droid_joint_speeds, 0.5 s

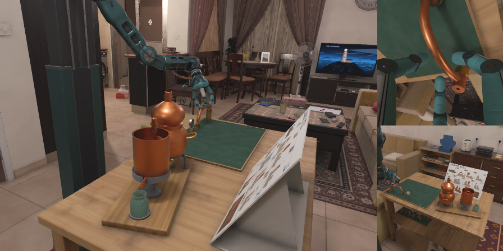R joints -54 31 58 -53 -96 -61, 472 339 122, 37 0 -93, -47 86 -19, 42, tips 0 -29 153, 25 15 153, -25 15 153. Torso joints 754. Base. Camera 977 -863 453, -42 84 -33, 89 46 4

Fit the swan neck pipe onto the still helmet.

[0.00, 0.01, -0.02, 0.00, 0.01, 0.01, 0.79, 0.000, 0.013, 0.001, -0.010, -0.006, 0.000, 0.010, -0.006, 0.000, 0.000, 0.000, 0.000, 0.000]
